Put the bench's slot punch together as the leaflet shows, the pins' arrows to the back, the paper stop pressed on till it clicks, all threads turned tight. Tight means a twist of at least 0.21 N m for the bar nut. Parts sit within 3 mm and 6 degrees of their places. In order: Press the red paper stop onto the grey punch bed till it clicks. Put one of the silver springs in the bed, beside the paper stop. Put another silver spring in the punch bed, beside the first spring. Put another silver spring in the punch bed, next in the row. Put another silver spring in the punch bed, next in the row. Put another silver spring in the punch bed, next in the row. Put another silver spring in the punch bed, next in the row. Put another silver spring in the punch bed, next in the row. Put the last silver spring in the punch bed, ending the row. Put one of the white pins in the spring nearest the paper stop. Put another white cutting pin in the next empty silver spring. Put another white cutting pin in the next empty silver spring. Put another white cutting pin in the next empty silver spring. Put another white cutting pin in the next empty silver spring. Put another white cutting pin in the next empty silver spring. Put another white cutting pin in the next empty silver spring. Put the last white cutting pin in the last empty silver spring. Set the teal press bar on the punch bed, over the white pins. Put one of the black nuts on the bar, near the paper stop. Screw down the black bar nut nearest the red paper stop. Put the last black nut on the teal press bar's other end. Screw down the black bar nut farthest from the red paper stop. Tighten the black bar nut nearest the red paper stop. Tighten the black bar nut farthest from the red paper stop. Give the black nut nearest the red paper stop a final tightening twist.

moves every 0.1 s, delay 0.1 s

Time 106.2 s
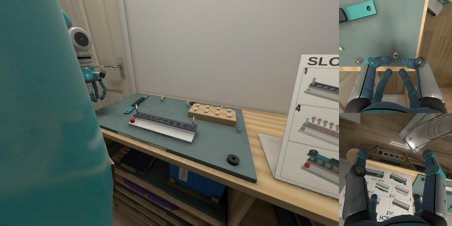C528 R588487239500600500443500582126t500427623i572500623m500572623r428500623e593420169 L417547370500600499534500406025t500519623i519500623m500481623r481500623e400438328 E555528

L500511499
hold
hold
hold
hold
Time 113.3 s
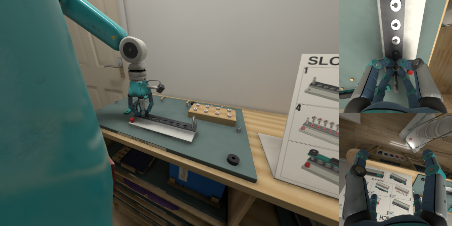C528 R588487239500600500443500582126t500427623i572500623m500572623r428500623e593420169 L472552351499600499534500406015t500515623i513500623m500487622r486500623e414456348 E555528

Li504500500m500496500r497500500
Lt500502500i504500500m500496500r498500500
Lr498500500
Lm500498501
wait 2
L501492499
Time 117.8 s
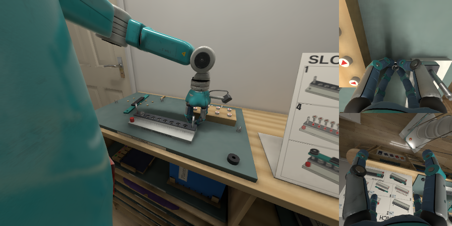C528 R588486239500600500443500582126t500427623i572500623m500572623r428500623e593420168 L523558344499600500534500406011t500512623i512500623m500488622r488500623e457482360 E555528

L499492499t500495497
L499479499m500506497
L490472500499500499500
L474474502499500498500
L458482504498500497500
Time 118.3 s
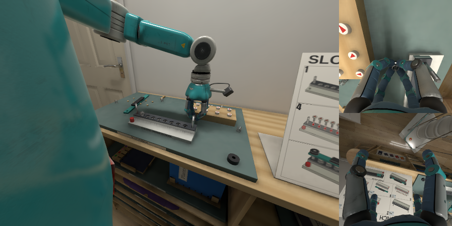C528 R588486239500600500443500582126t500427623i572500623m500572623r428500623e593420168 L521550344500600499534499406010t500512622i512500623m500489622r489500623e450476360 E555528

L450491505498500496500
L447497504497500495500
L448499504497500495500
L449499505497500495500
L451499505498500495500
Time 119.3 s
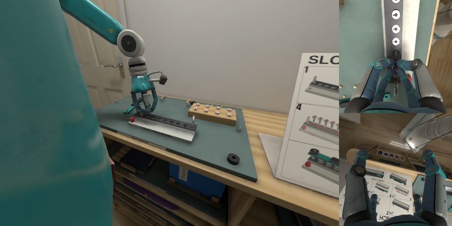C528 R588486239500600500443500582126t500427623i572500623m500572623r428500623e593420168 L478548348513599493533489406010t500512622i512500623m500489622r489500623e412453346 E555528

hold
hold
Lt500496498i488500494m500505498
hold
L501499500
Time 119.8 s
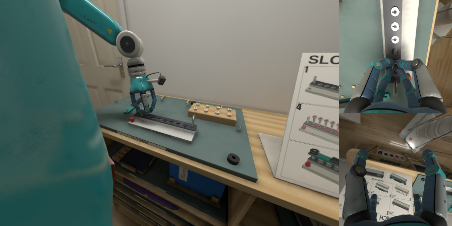C528 R588486239500600500443500582126t500427623i572500623m500572623r428500623e593420168 L477548348513599493533489406010t500512622i511500623m500488622r489500623e412453346 E555528

hold
hold
hold
L499502499
L500504499
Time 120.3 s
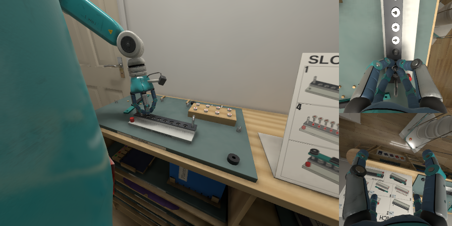C528 R588486239500600500443500582126t500427623i572500623m500572623r428500623e593420168 L478549348513599493533489406010t500512622i511500623m500488622r489500623e412453346 E555528

L500504500501501500500
L499503500
L498502500
L498501500
hold
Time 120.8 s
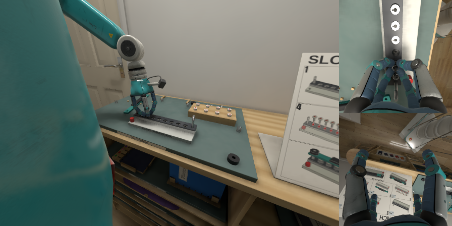C528 R588486239500600500443500582126t500427623i572500623m500572623r428500623e593420168 L477551348513599493533490406010t500512622i511500623m500488622r489500623e413454347 E555528

L500500500501500502500
L502500498504500509500
L503500497506499513500
L503499499505499509500
hold
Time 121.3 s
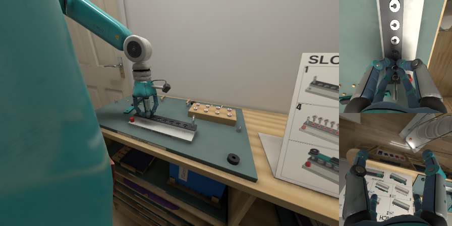C528 R588486239500600500443500582126t500427623i572500623m500572623r428500623e593420168 L478552348500600500534500406010t500512622i511500623m500488622r489500623e417459350 E555528

hold
Li487500493r512500494
Lt500497499i490500495m500504499r509500496
Lt500499500i497500499m500501500r503500499
Lt500501500i501500500m500499500r499500500
Lt500502500i502500500m500498500r498500500
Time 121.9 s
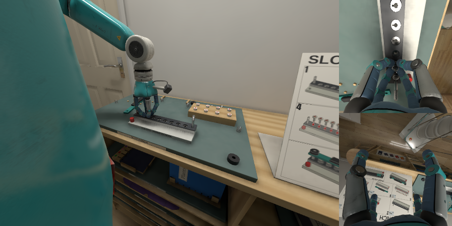C528 R588486239500600500443500582126t500427623i572500623m500572623r428500623e593420168 L478551348499600500534500406012t500513623i512500624m500488623r488500624e417459351 E555528

Lt500503499i503500499m500497499r497500499
Lt500504500i504500500m500496500r496500500
Li506500500m500496500r495500500
Lt500503501m500496501
Lr497500500
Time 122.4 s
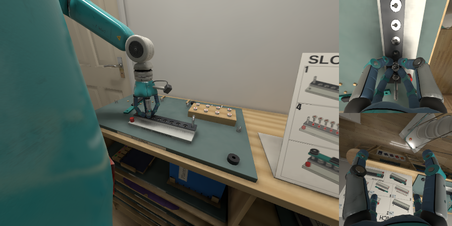C528 R588486239500600500443500582126t500427623i572500623m500572623r428500623e593420168 L478551348499600500534500406020t500517622i516500623m500484623r484500623e417459351 E555528

hold
Lt500501500
Lm500499500
L500496500
L502487502
L506479505
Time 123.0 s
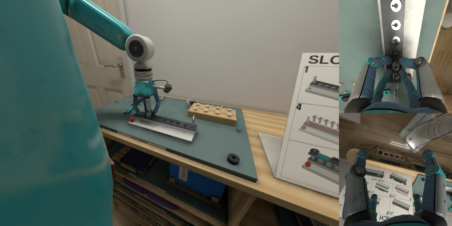C528 R588486239500600500443500582126t500427623i572500623m500572623r428500623e593420168 L478549349499600500534500406025t500519623i519500623m500481623r481500623e417458350 E555528

L519480516500501500500
L532487528500502500500e522511513
L539494534499504500500
L541498535500504500500
L541499535500504500500
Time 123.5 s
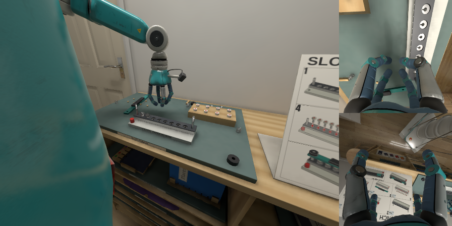C528 R588487239500600500443500582126t500427623i572500623m500572623r428500623e593420168 L495545363499600499529500404025t500519623i519500623m500481623r481500623e428465356 E555528

L540498535501504500500
L540498535501504500500
L540499534500504500500
L538502533500504500500
L534506530
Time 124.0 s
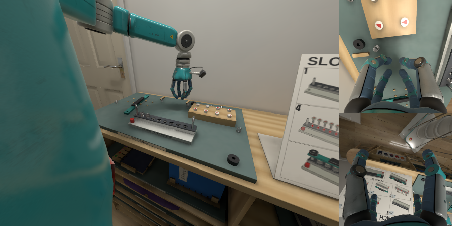C528 R588487239500600500443500582126t500427623i572500623m500572623r428500623e593420168 L517546382499600499522499402025t500519623i519500623m500481623r481500623e450475360 E555528

L522514520501501500500
L510519510
L502514504
L499504501501500499500
hold
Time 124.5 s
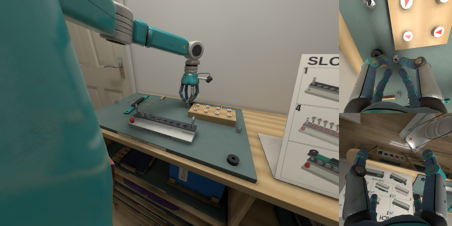C528 R588487239500600500443500582126t500427623i572500623m500572623r428500623e593420168 L523552387499600499521500402025t500519623i519500623m500481623r481500623e459481360 E555528

hold
hold
hold
L500507499
L499514499
L499516499
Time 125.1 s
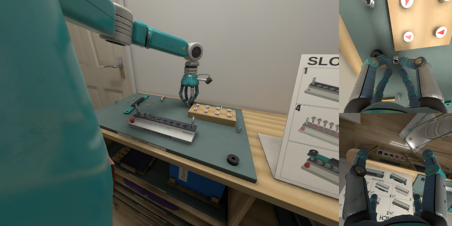C528 R588487239500600500443500582126t500427623i572500623m500572623r428500623e593420169 L523556387499600500521500402025t500519623i519500623m500481623r481500623e460482359 E555528

L499512500
L499507500
hold
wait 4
L499497499
hold
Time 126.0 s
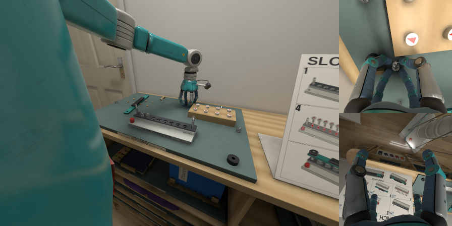C528 R588487239500600500443500582126t500427623i572500623m500572623r428500623e593420169 L523559387499600500521500402025t500519623i519500623m500481623r481500623e460484359 E555528

hold
hold
Lt500496500i494500500m500505500r505500500
hold
Lt500496501i494500500m500505500r505500500
Lt500496501i494500500m500506500r506500500
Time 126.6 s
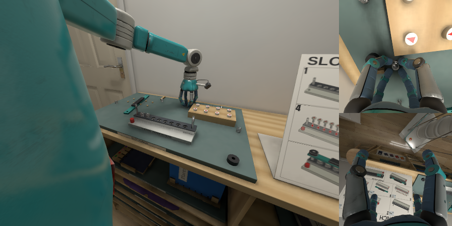C528 R588487239500600500443500582126t500427623i572500623m500572623r428500623e593420169 L523559387499600500521500402018t500516623i515500624m500484623r484500623e460484359 E555528

Lt500495500m500505500r505500500
Lt500497498i495500498m500504498r504500498
Lt500495497i491500495m500508496r508500495
Lt500493496i489500493m500510494r511500494
L500492499t500494497i490500494m500509495r510500495
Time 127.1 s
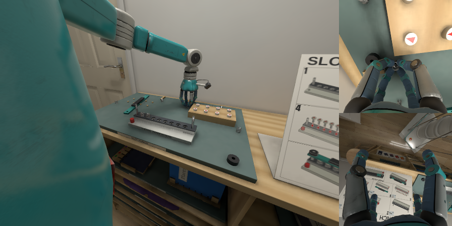C528 R588487239500600500443500582126t500427623i572500623m500572623r428500623e593420169 L523559387499600500521500402011t500513623i511500623m500489623r488500623e460484359 E555528

L500479499
L493472493i491500495m500508496e487481503
L481473482499498499500
L471481471498497498500
L465491465498497497500
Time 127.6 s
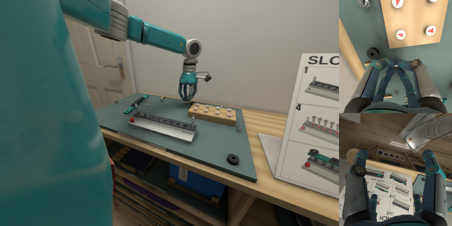C528 R588487239500600500443500582126t500427623i572500623m500572623r428500623e593420168 L518548382500600499523499403010t500512623i511500623m500489622r488500623e449475360 E555528

L463497462498497496500
L464499462497496496500
L464499462497496496500
L463499462497496496500
L464499463497496496500
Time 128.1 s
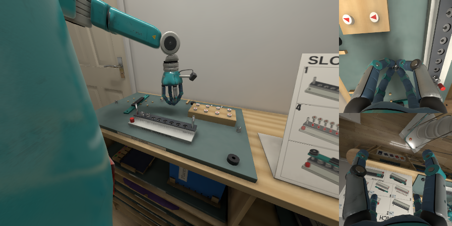C528 R588487239500600500443500582126t500427623i572500623m500572623r428500623e593420168 L501547364507600496528494404010t500512623i511500623m500489622r488500623e430468357 E555528

L465499464497497496500
L471500469498498497500
L478503477
L487504486499499500500
L494502494
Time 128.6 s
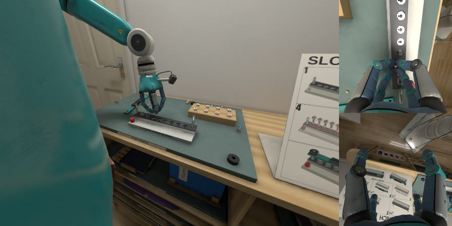C528 R588487239500600500443500582126t500427623i572500623m500572623r428500623e593420169 L485548347513599493533489406010t500512623i511500623m500489622r488500623e416457350 E555528

L499499499499500500500
hold
hold
L500502500
L500505501501500499500
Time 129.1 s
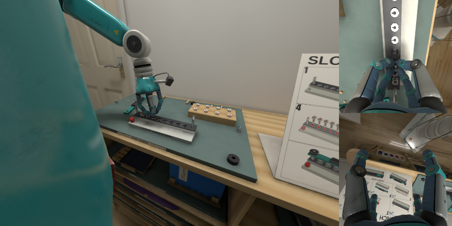C528 R588487239500600500443500582126t500427623i572500623m500572623r428500623e593420169 L483548345513599492533488406010t500512623i511500623m500489622r488500623e415457349 E555528

L500505501
L499503500
L498502500
L497501501
L498500500501500501500
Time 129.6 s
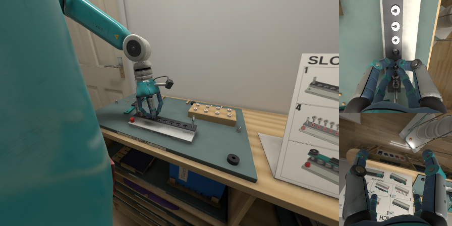C528 R588487239500600500443500582126t500427623i572500623m500572623r428500623e593420169 L483551346514599493533489406010t500512623i511500623m500489622r488500623e415458349 E555528

L500500499501500503500
L502500498503500509500
L503500499506500513500
L503499499505500509500
hold
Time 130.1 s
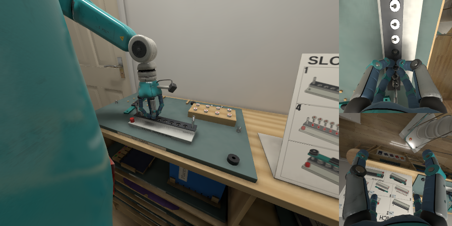C528 R588487239500600500443500582126t500427623i572500623m500572623r428500623e593420168 L484552345501600499534499406010t500512623i511500623m500489622r488500623e420463353 E555528

Lt500494497i491501496r510501495
hold
Lt500495498i493501497m500506497r508501496
Lt500498499i498500499m500502499r503500499
Lt500501500i501500500m500499500r499500500
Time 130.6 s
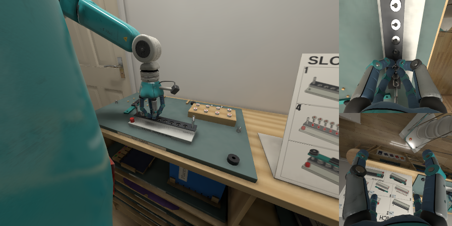C528 R588487239500600500443500582126t500427623i572500623m500572623r428500623e593420168 L484551346500600500534500406010t500512623i512500623m500489622r488500623e421463353 E555528

Lt500502500i502500500m500498500r498500500
Lt500503500i503500500m500497500r497500500
Lt500504500i504500500m500496500r496500500
Lt500504500i505500500m500495500r495500500
Lt500503500
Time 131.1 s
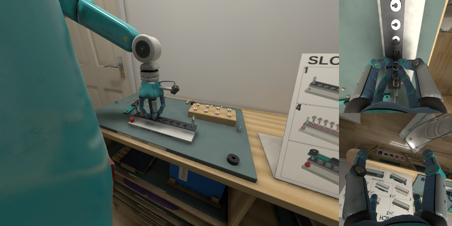C528 R588487239500600500443500582126t500427623i572500623m500572623r428500623e593420168 L484551346500600500534500406018t500516623i515500623m500485623r484500623e421463353 E555528

Lt500502500i503500500m500497500
hold
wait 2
L500496500
L500487502
L500478508
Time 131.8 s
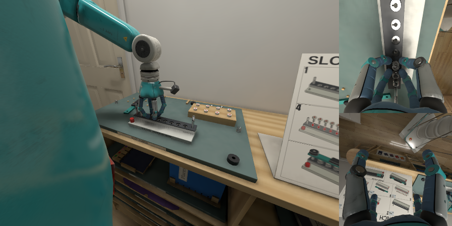C528 R588487239500600500443500582126t500427623i572500623m500572623r428500623e593420168 L484551346500600499534499406024t500519623i519500623m500481623r481500623e420462352 E555528

L501480526500497500500
L503488543500493500500
L504494552500490500500
L504497554500489500500e511506506
L504498555500488500500e513507507
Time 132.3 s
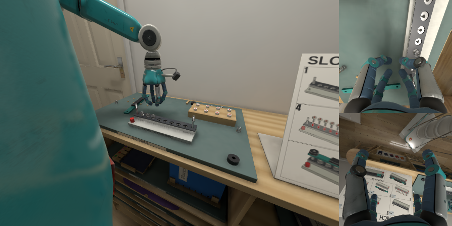C528 R588487239500600500443500582126t500427623i572500623m500572623r428500623e593420168 L485544365500600499544500410024t500519623i519500623m500481623r481500623e421461353 E555528

L504499554500487500500
L503500553500488500500
L503500553501488500500
L503502551501490500500
L503506546501492500500
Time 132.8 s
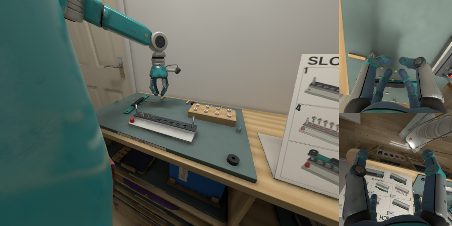C528 R588487239500600500443500582126t500427623i572500623m500572623r428500623e593420168 L487545394500600499563499422024t500519623i519500623m500481623r481500623e432469357 E555528

L502514531
L501520514
L499514505
hold
L499499500500499500500
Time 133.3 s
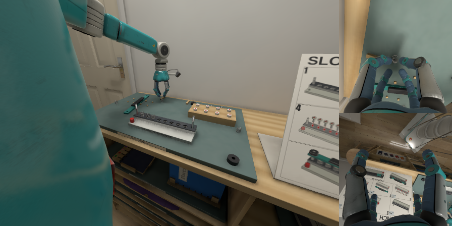C528 R588487239500600500443500582126t500427623i572500623m500572623r428500623e593420168 L488552405500600499567500425024t500519623i519500623m500481623r481500623e438475359 E555528

hold
hold
L500506500
L499513500
L499516499
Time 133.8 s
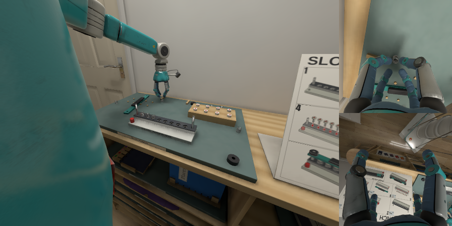C528 R588487239500600500443500582126t500427623i572500623m500572623r428500623e593420169 L488554406499600499567500426024t500519623i519500623m500481623r481500623e439477359 E555528

L499512500501500501500
L499507500
hold
hold
hold
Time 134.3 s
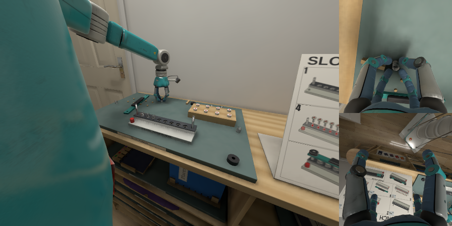C528 R588487239500600500443500582126t500427623i572500623m500572623r428500623e593420169 L488559406499600500567501426024t500519623i519500623m500481623r481500623e440479359 E555528

Lt500495500i495500500m500507500r505500500
Lm500509500
Lt500495500i495500500m500504500r505500500
Lt500495500i494500500m500505500r505500500
Lt500498500i498500500m500501500r502500500
Lt500497498i494500497m500507497r505500497
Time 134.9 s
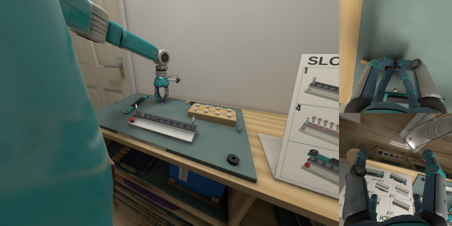C528 R588487239500600500443500582126t500427623i572500623m500572623r428500623e593420169 L488559406499600500567501426012t500513624i513500624m500487624r487500624e440479359 E555528

Lt500494496i491500494m500511494r509500494
Lr509500495
L500492499i493500496m500509495r508500496
L500480499r507500497
L500471492500501499500
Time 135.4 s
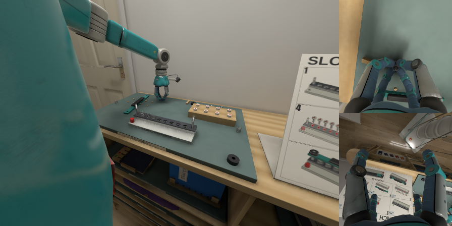C528 R588487239500600500443500582126t500427623i572500623m500572623r428500623e593420168 L488555405499600500567501426010t500513623i512500622m500489622r488500622e439477359 E555528

L499469478499503499500
L499475465499505498500
L500486456499507497500
L500495452499508497500
L499499451498510497500
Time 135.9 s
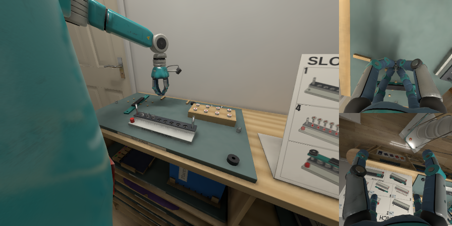C528 R588487239500600500443500582126t500427623i572500623m500572623r428500623e593420169 L489546387502600499559498420010t500513623i512500622m500489622r488500622e427467356 E555528

L499499450498511496500
L500499450498511495500
L500498451498511495500
L500499450499510496500
L500500452499509496500
